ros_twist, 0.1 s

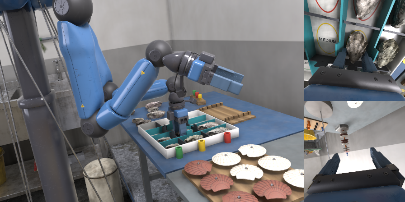R 459 -452 327, 77 -47 -43, 52 85 0, 94. L 419 -13 27, 0 0 -100, 16 -99 -1, 47. Base. Camera 104 -1099 501, 18 95 -26, 97 -22 -13

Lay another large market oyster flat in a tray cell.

right_twist: {linear: {x: 0.000, y: 0.000, z: 0.000}, angular: {x: 0.00, y: 0.00, z: 0.00}}
right_gripper: {position: 0.094}
left_twist: {linear: {x: -0.006, y: 0.014, z: 0.169}, angular: {x: -0.01, y: -0.01, z: 0.17}}
left_gripper: {position: 0.047}
cmd_vel: {linear: {x: 0.000, y: 0.000}, angular: {z: 0.00}}
